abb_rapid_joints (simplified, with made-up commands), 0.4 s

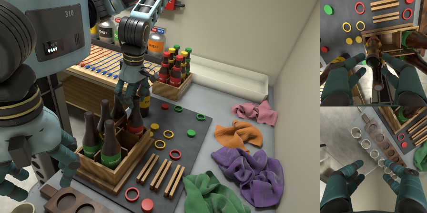R joints 103 75 -86 108 98 -104 -16, 429 -351 310, 0 0 -100, 64 77 0, 43, tips 19 -29 131, 19 30 131, -19 30 131, -19 -29 131. L joints 119 18 -113 110 -67 70 -17, 374 14 233, -1 1 -100, -17 -98 -1, 35, tips 19 26 131, 19 -26 131, -19 -25 131, -19 25 131. Torso joints 743. Base. Camera 651 -456 608, -28 76 -59, 90 42 11
T_ROB_R: MoveAbsJ [102.6,74.7,-86.3,108.1,98.0,-103.7,-15.8], v10, fine, tool0;
T_ROB_R: g_MoveTo 43.1;
T_ROB_R: Set_thumb [18.7,-29.4,131.2];
T_ROB_R: Set_index [18.6,29.9,131.5];
T_ROB_R: Set_middle [-18.6,29.7,131.3];
T_ROB_R: Set_ring [-18.6,-29.3,130.9];
T_ROB_L: MoveAbsJ [119.3,17.7,-113.3,110.4,-66.8,69.8,-17.4], v10, fine, tool0;
T_ROB_L: g_MoveTo 35.0;
T_ROB_L: Set_thumb [18.8,25.6,131.3];
T_ROB_L: Set_index [18.6,-25.7,131.1];
T_ROB_L: Set_middle [-18.6,-25.1,130.9];
T_ROB_L: Set_ring [-18.6,24.9,130.9];
Set_torso [743.3];
Set_base [0.0,0.0,0.0];

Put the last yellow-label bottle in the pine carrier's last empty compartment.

T_ROB_R: MoveAbsJ [102.7,74.6,-86.2,108.0,98.0,-103.9,-15.8], v10, fine, tool0;
T_ROB_R: g_MoveTo 42.9;
T_ROB_R: Set_index [18.6,30.0,131.4];
T_ROB_R: Set_middle [-18.6,29.1,131.2];
T_ROB_R: Set_ring [-18.6,-29.9,130.8];
T_ROB_L: MoveAbsJ [128.6,23.5,-112.9,114.3,-59.0,73.0,2.4], v150, fine, tool0;
T_ROB_L: g_MoveTo 34.5;
T_ROB_L: Set_thumb [18.8,25.7,130.8];
T_ROB_L: Set_index [18.6,-25.1,131.1];
T_ROB_L: Set_middle [-18.6,-25.3,130.9];
T_ROB_L: Set_ring [-18.6,25.8,130.9];
Set_torso [742.4];
Set_base [-0.1,-0.1,0.0];
